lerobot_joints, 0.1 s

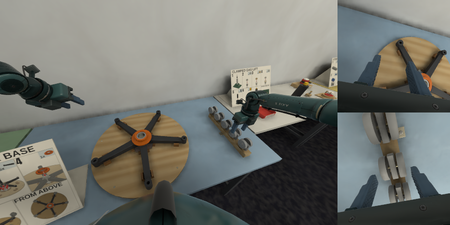R joints 91 53 -113 70 -81 70 1, 524 -409 100, -2 0 -100, 25 -97 -1, 63. L joints 96 79 -87 113 73 -67 51, 512 379 306, 61 0 -79, 19 -97 15, 48. Torso joints 423. Base. Camera 114 -3 581, 77 -3 -64, -4 -100 0
{"right_j1.pos": 90.6, "right_j2.pos": 52.9, "right_j3.pos": -112.8, "right_j4.pos": 70.0, "right_j5.pos": -81.3, "right_j6.pos": 70.3, "right_j7.pos": 0.8, "right_grip.pos": 57, "left_j1.pos": 96.0, "left_j2.pos": 79.0, "left_j3.pos": -86.6, "left_j4.pos": 112.7, "left_j5.pos": 73.2, "left_j6.pos": -67.1, "left_j7.pos": 50.7, "left_grip.pos": 44, "t1.pos": 423.0, "forward.pos": 0.0, "left.pos": 0.0, "turn_left.pos": 0.0}

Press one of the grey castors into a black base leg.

{"right_j1.pos": 87.9, "right_j2.pos": 51.8, "right_j3.pos": -112.8, "right_j4.pos": 68.3, "right_j5.pos": -81.5, "right_j6.pos": 67.9, "right_j7.pos": 0.4, "right_grip.pos": 57, "left_j1.pos": 96.0, "left_j2.pos": 79.0, "left_j3.pos": -86.6, "left_j4.pos": 112.7, "left_j5.pos": 73.3, "left_j6.pos": -67.1, "left_j7.pos": 50.7, "left_grip.pos": 44, "t1.pos": 423.1, "forward.pos": 0.0, "left.pos": 0.0, "turn_left.pos": 0.0}
